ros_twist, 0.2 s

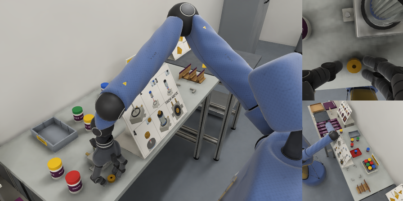R 542 186 29, 0 0 -100, 1 -100 0, 39, tips 0 -32 176, 15 30 178, -15 30 178. Base. Camera 46 486 774, 56 -60 -56, -72 -69 1

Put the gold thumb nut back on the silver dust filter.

twist: {linear: {x: -0.003, y: 0.000, z: -0.026}, angular: {x: 0.00, y: 0.00, z: 0.00}}
gripper: {position: 0.029}
thumb: {thumb_x: 0.000, thumb_y: 0.026, thumb_z: -0.008}
index: {index_x: 0.000, index_y: -0.019, index_z: -0.005}
middle: {middle_x: 0.000, middle_y: -0.022, middle_z: -0.008}
cmd_vel: {linear: {x: 0.000, y: 0.000}, angular: {z: 0.00}}
